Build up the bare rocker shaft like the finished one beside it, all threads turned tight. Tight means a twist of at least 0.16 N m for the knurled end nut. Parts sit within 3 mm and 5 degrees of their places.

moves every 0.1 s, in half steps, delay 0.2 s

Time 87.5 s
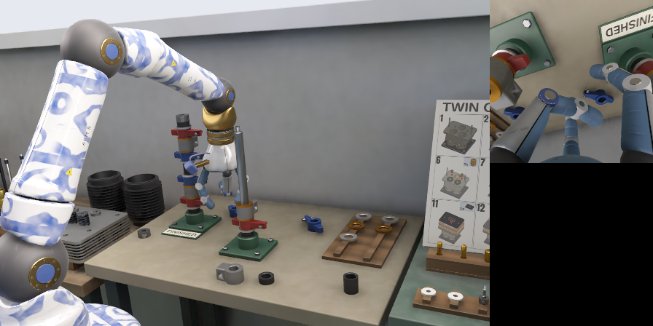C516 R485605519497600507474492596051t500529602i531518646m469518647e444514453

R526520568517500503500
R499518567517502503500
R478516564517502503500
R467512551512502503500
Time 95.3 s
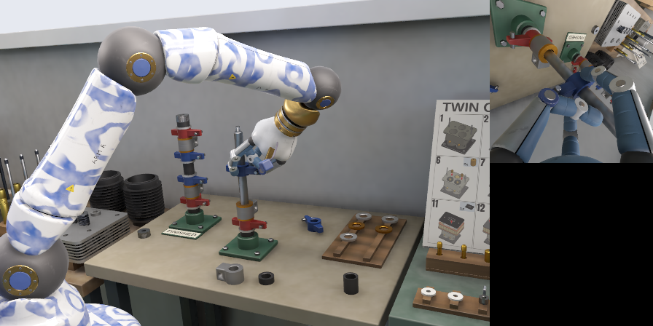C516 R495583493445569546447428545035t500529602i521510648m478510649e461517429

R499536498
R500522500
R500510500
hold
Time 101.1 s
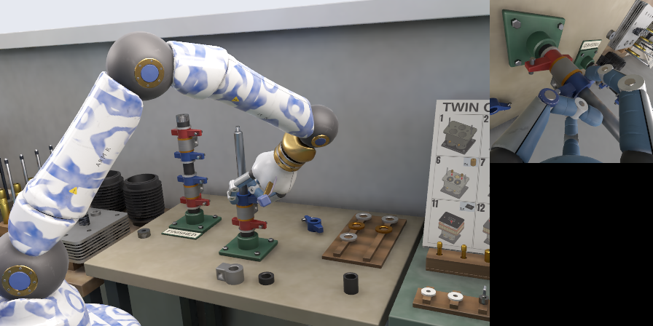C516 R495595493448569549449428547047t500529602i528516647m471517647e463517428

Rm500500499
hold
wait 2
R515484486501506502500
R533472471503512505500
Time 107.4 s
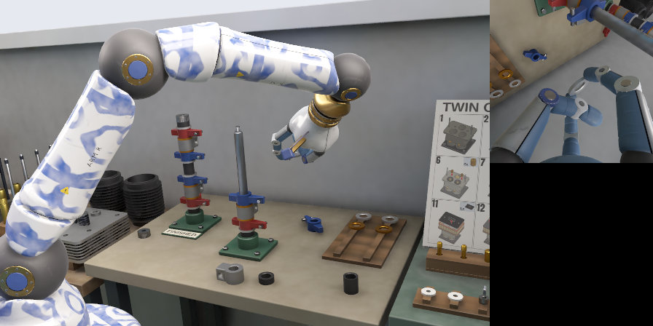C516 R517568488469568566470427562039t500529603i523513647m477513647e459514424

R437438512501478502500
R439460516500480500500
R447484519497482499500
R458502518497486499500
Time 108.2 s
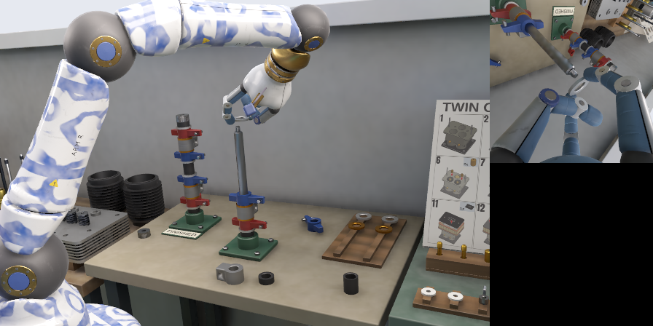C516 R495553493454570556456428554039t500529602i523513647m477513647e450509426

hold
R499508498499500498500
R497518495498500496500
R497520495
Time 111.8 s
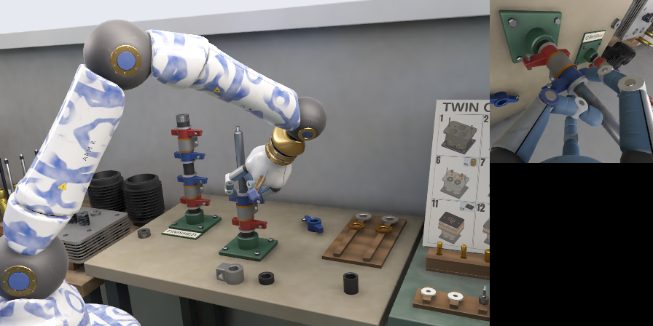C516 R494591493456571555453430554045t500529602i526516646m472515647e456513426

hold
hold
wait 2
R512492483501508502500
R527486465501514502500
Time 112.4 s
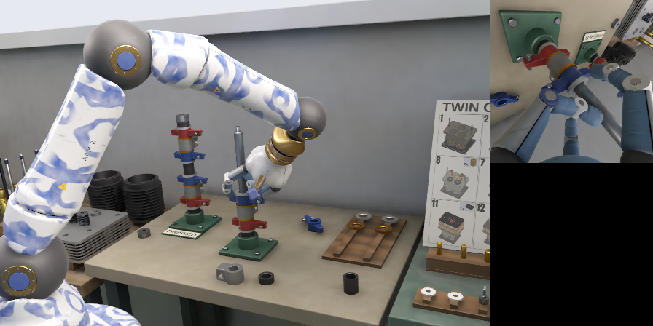C516 R494591493456571555453430554051t500529602i531518646m469517647e456513426

R546490447503522501500
R557500439504526503500e505502482
R564514429502530504500
R564526429501530502500
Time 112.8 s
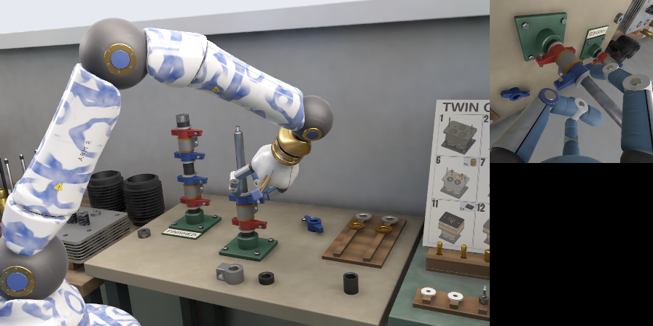C516 R501589485462570561461429558051t500529602i531518646m469517647e456512423

R563534428501530502500
R560540427501528502500
R557544430500528500500
R557546430500528500500
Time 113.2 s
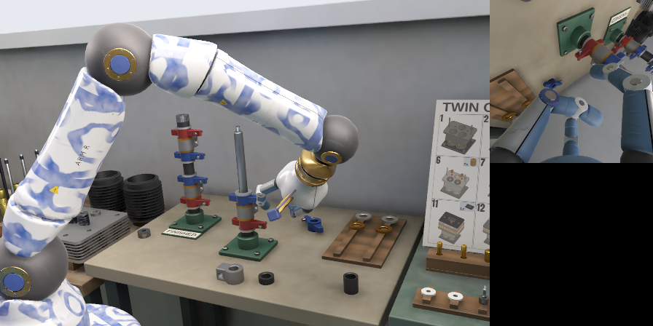C516 R515595470475568568476427564051t500529602i531518646m469517647e461516417

R556546431500528500500
R556546431500528500500
R551542436499526498500
R547536444497522499500
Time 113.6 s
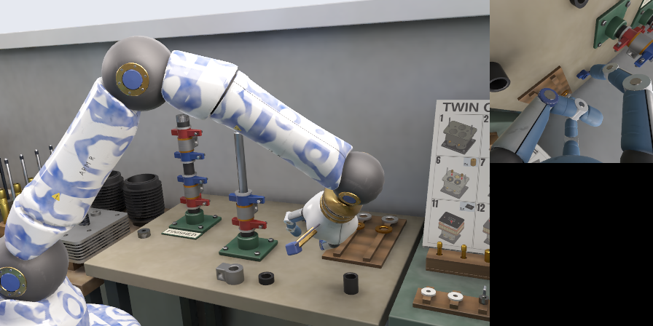C516 R528605455488568572489427567051t500529602i531518646m469517647e467521411

R533528458498516501500
R522518472500512500500
R513508485
hold
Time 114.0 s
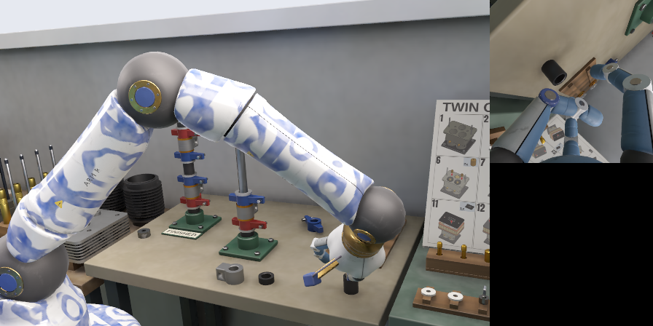C516 R537612444498568573499427568051t500529602i531518646m469517647e471525407

hold
hold
hold
hold
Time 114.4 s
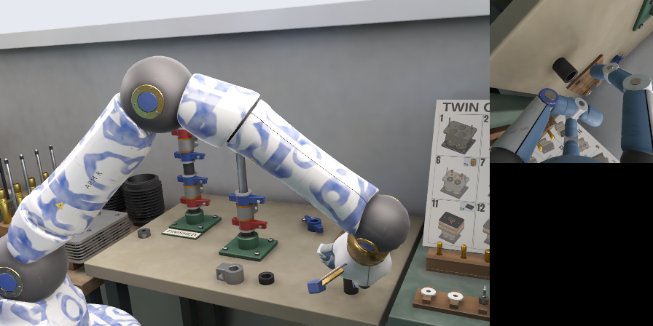C516 R538612443500568573500427568051t500529602i531518646m469517647e471525407

R498522501
R498540501
R498540501
R498526501
R500512500
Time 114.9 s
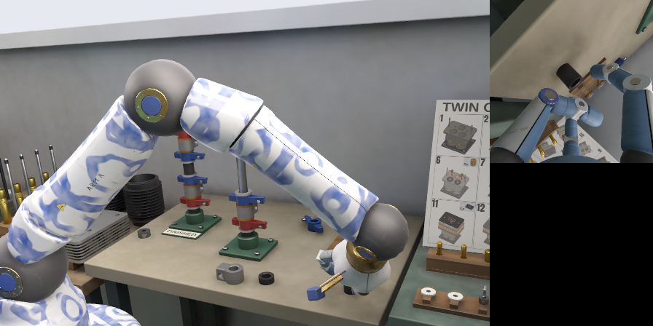C516 R538618443500568573500427568051t500529602i531518646m469517647e474527406

hold
R500500500
hold
Ri496498501m504498501
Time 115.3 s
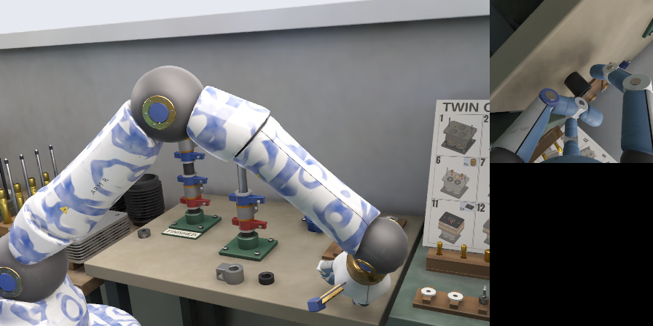C516 R538620443500568573500427568051t500529602i531518646m469517647e474528406

Ri497498501
Ri497498501
Ri497498501m503498501
Ri497498501m503498501
Ri497498501m503498501
Ri496498501m504498500
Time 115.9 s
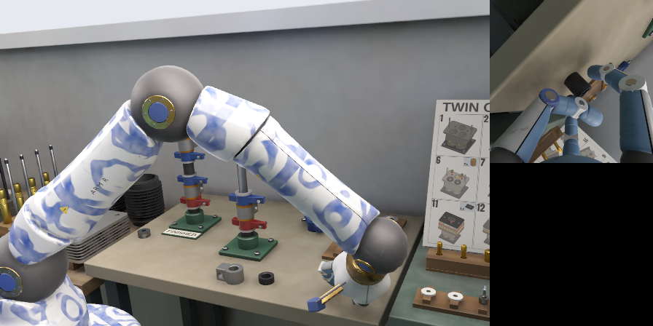C516 R538620443500568573500427568045t500529602i527516648m473515648e474528406

Ri496497500m505498500
Ri495497499m505497499
Ri494497499m505497499
Ri495497499m505497499
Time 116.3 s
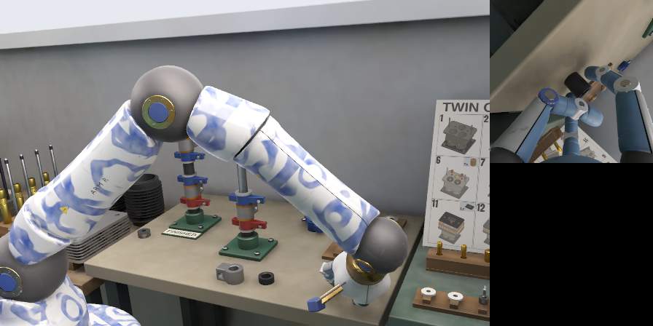C516 R538620443500568573500427568039t500529602i523513649m477513648e474528406

Ri495497499m505497499
Ri495497499m505498499
R499496503i494497499m506498499
R490480511
R480460523i495499499
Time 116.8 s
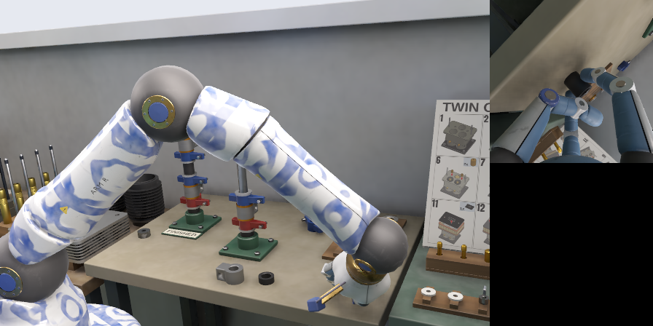C516 R538620443500568573500427568033t500529602i519511648m481510648e474528406

R469436533
R462422541
R458414547
R457410549
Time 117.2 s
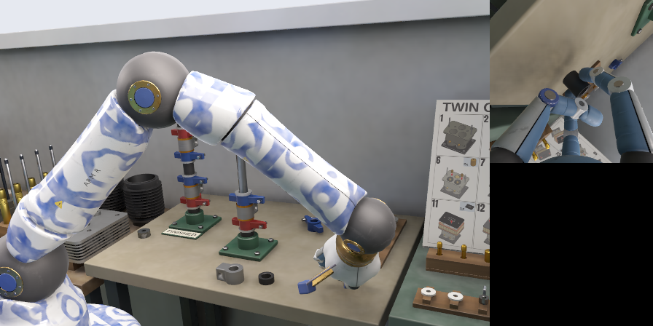C516 R533610449501568573500427568032t500529603i519509649m481509649e465519410

R456410548
R454410548
R454410548
R457412549503500501500
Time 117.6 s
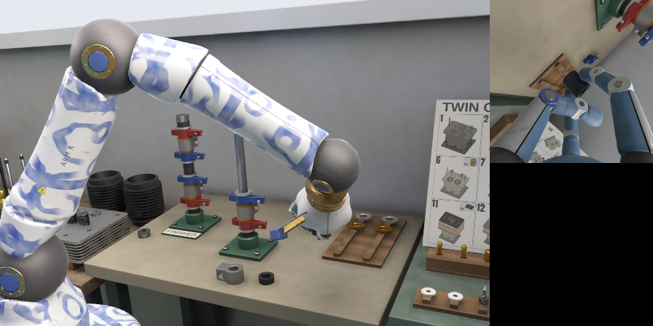C516 R523592459501568573500427568032t500529602i519509649m481509649e450509415

R457412549
R455412550
R454412551503500501500
R452414552
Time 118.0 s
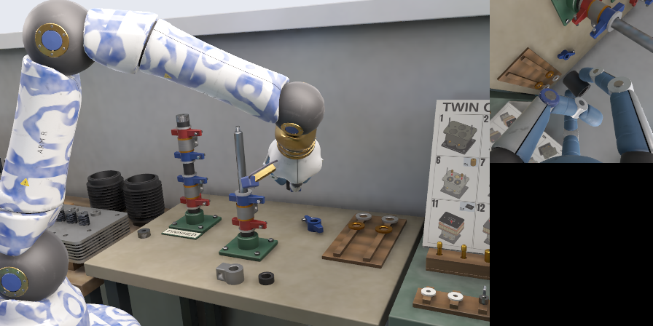C516 R514573469501568573501427568032t500529602i519509649m481509649e436504418

R450420553504500500500
R447426556
R448444558502498499500
R451464555500498500500
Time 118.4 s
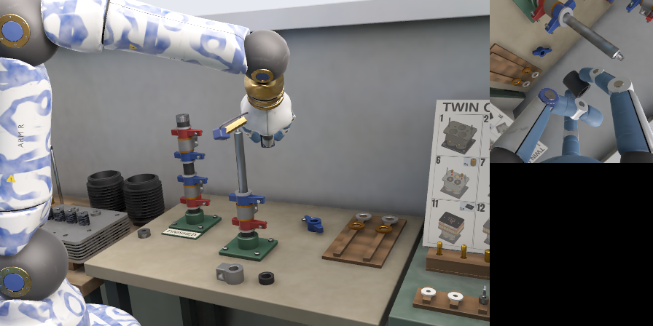C516 R503555481501567574501426567032t500529602i519509649m481509649e423501419

R460486546
R471502532
R485506516
R495502504
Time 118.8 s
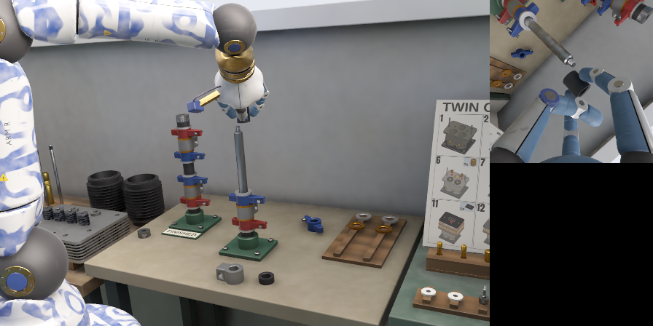C516 R493549492501567574500426567032t500529602i519509649m481509649e416501420

hold
hold
R500506500497500504500
R499514498495500504500
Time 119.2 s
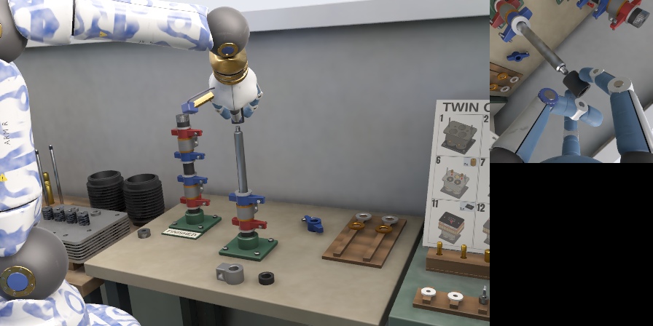C516 R492550493501567574500426567032t500529602i519509649m481509649e416501420

R499520498
R499520498
R500518500
R500518500
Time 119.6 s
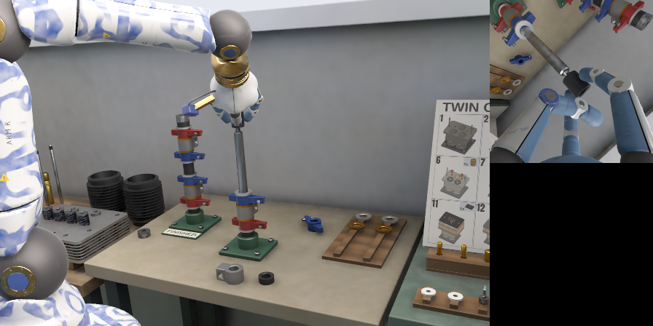C516 R492553493499568573502427568032t500529602i519509649m481509649e417501420

R500524500
R499534498
R499548498
R497560499498500501500
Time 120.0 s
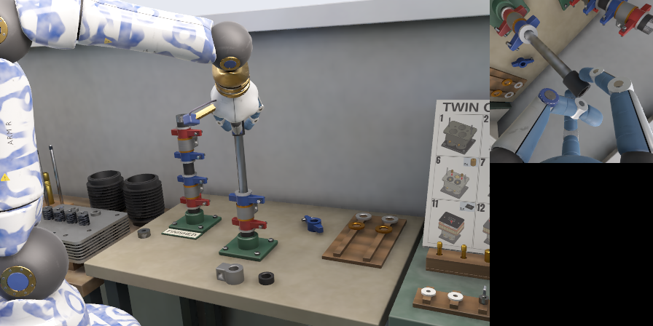C516 R492558493499568573502427568032t500529602i519509649m481509649e418501420

R500578500
R500592500
R499586498
R499566498
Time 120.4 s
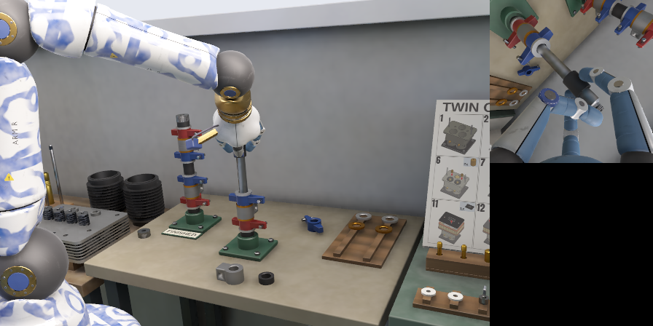C516 R492572493499568573502427568032t500529602i519509649m481509649e423501421

R499544498
R497526499
hold
R500502500
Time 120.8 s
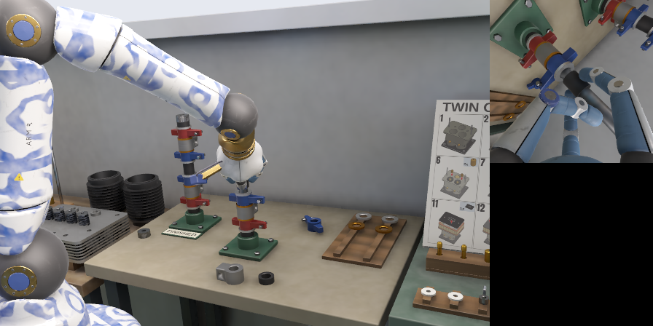C516 R492585493499568573502427568032t500529602i519509649m481509649e428502421

hold
hold
Ri504502500m496502500
Ri503502499m497502499
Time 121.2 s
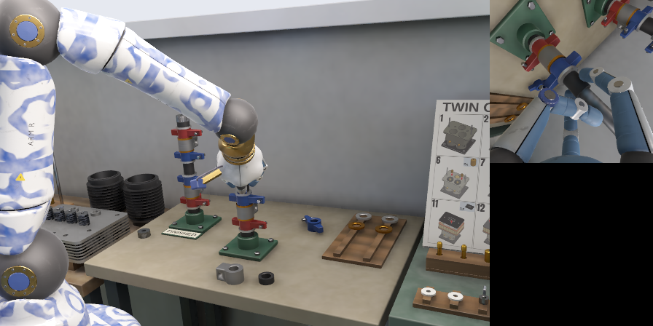C516 R492586493499569573502427569032t500529602i519509649m481510649e428502422

Ri503502499m497502499
Ri503502499m497502499
Ri503503499m497503499
Ri503503499
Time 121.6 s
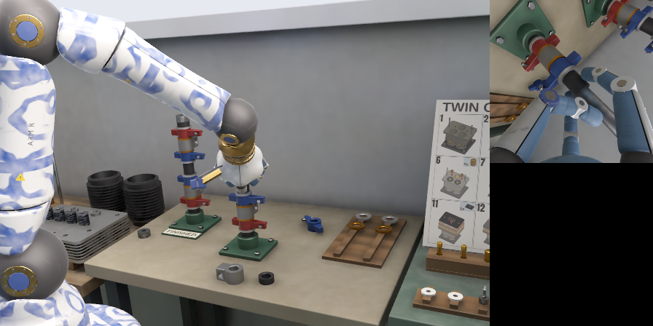C516 R492586493499569573502427569036t500529602i522511648m478511648e428502422

Ri503503499m497503499
Ri504503499m496503499
Ri504503500m496503500
Ri505503500m495503500
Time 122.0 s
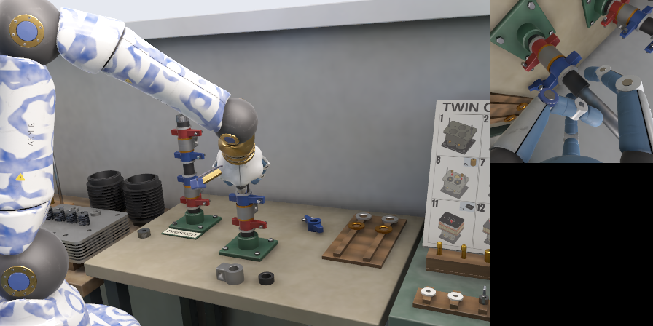C516 R492586493499569573502427569042t500529602i525514647m475514647e428502422

hold
hold
R503498479503494501500
R506496457504490500500
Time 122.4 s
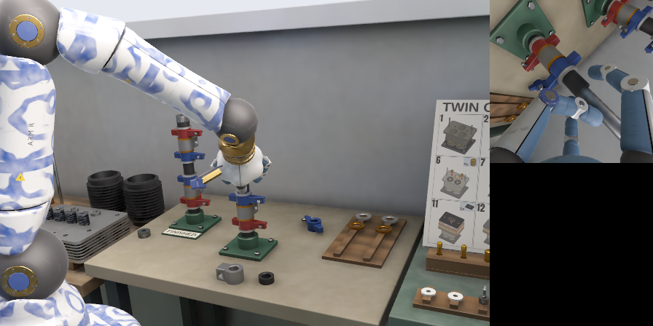C516 R492586493499569573502427569049t500529602i530517647m470517647e428502422

R519496451504490500500
R532498460502492499500
R554502478500494500500
R569508496499496498500
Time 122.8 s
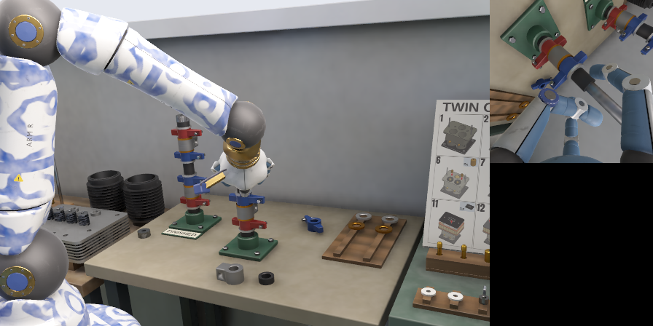C516 R495585485495567574498426567050t500529602i530518647m470518647e432503420

R585516515497498499500
R591522527495500498500
R592528540492504497500
R589532546492506497500
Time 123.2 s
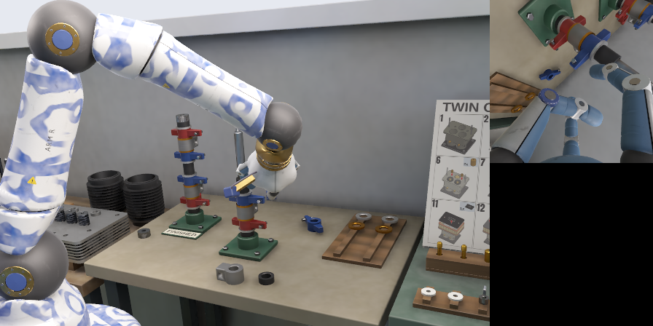C516 R510588485492568573496427568050t500529602i530518647m470518647e448508422

R586536550492506497500
R584538551492506497500
R581542554492506497500
R580544555492506497500
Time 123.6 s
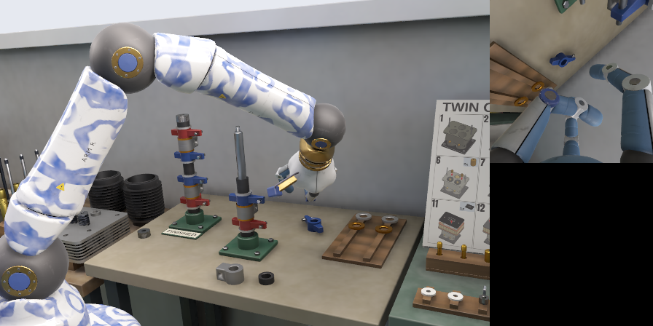C516 R529595494495573569497431573050t500529602i530518647m469518647e464518429

R579544553494506496500
R579544553494506496500
R574542549495506498500
R566538546495506498500
